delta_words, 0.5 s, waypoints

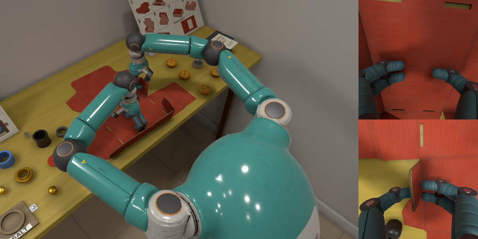R -121 852 879, 4 100 5, -73 6 -69, 10, tips 0 -15 130, 12 12 131, -12 12 131. L -138 881 694, 5 100 5, -70 0 71, 44, tips 0 32 129, 12 -30 129, -12 -30 131. Base. Camera 883, 4 78 63, 100 -5 0

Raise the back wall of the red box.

R right 11 up 11 near 7 tipaway 2 ccw 3 tipright 2 close 10t500507500i500492500m500492500 L right 2 down 19 near 2 tipaway 0 open 10t500501501i500483508m500498502 B500500500
